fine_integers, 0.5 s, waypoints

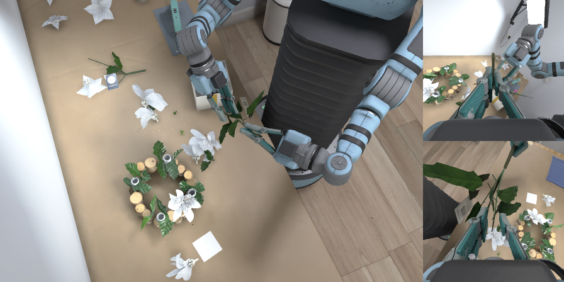R 415 -221 295, 25 52 -82, 94 -33 8, 24. L 476 -134 371, -16 -97 -20, -87 4 49, 2. Camera 869 -63 1230, -35 -16 -92, -39 92 -1
41461,-22082,29484,-22273,-16153,-7634,2385,47594,-13419,37065,14933,-10363,6354,232

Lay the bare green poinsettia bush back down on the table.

41484,-22099,29462,-22187,-16237,-7610,0,47630,-13445,37094,14925,-10337,6401,43
